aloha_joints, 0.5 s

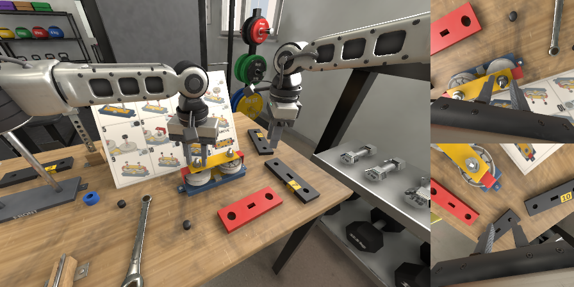R joints 125 27 -128 83 -56 76 139, 503 -168 123, 0 0 -100, 99 -13 0, 34. L joints 104 21 -97 91 103 -88 -120, 447 48 94, 0 1 -100, 16 99 1, 32. Torso joints 230. Base. Head 0 36. Camera 128 0 379, 81 0 -58, -1 -100 0
[1.817, 0.363, -1.698, 1.592, 1.801, -1.536, -2.098, 0.29, 2.178, 0.469, -2.232, 1.448, -0.977, 1.334, 2.427, 0.31, 0.230, 0.000, 0.000, 0.000, -0.005, 0.622]

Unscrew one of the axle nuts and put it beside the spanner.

[1.812, 0.369, -1.696, 1.596, 1.798, -1.528, -2.099, 0.00, 2.179, 0.468, -2.238, 1.444, -0.974, 1.334, 2.449, 0.31, 0.230, 0.000, 0.000, 0.000, -0.004, 0.621]
